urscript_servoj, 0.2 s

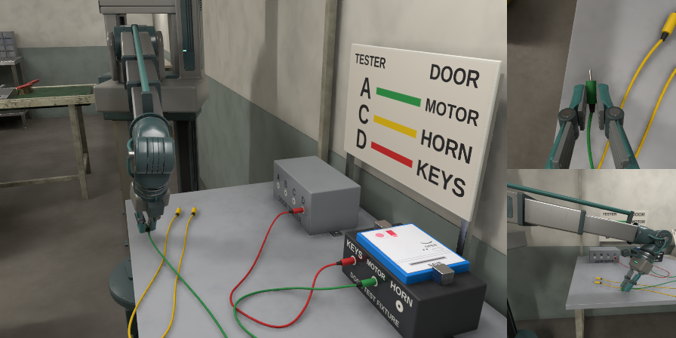R joints -18 79 168 169 -7 -108 -14, 695 187 41, -43 -26 -87, -53 85 0, 11. Torso joints 704. Base. Camera 1536 464 487, -94 -4 -35, -4 100 0
servoj([-0.3207, 1.3745, 0.168, 0.169, -0.1203, -1.8834, -0.2400])
rq_move(226)
set_torso([0.704])
set_base([0.000, 0.000, 0.0000])

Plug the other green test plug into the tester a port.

servoj([-0.3223, 1.4032, 0.161, 0.163, 0.0069, -1.9284, -0.0664])
rq_move(255)
set_base([0.000, 0.000, -0.0005])
